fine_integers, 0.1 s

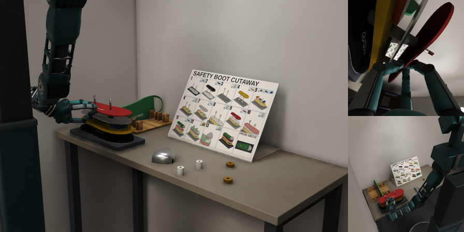R 299 355 191, 98 -21 3, -2 1 100, 0, tips 0 -11 151, 5 3 151, -5 3 151. Base. Camera -418 -1321 662, 53 80 -27, 84 -55 0
29896,35491,19096,12798,10364,10575,0,0,-1119,15133,499,288,15079,-528,305,15142,0,0,0

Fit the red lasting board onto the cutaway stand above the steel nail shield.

29893,35497,19101,13057,10274,10321,312,0,-319,14733,-501,-262,14379,472,-245,14442,29,0,-4
